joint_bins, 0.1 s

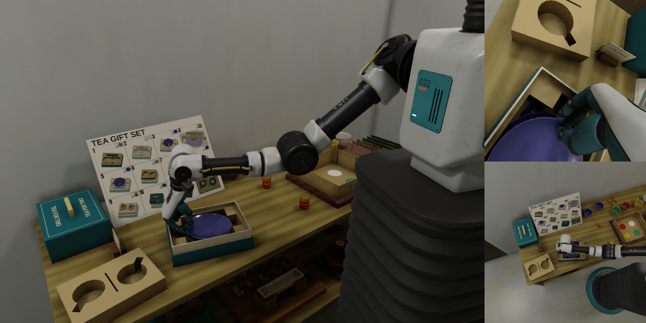R joints 41 8 52 7 -81 -8, 555 -305 61, -43 -2 -90, 90 5 -43, 0, tips 15 41 123, 25 55 126, 6 54 126, -10 43 56, -22 42 51. Torso joints 437. Base. Camera 578 535 673, -20 -88 -43, -97 24 -3

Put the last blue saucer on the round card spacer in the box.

128 128 127 128 129 128 0 128 128 128 128 128 128 128 128 128 128 128 128 128 128 128 128 128 128 128
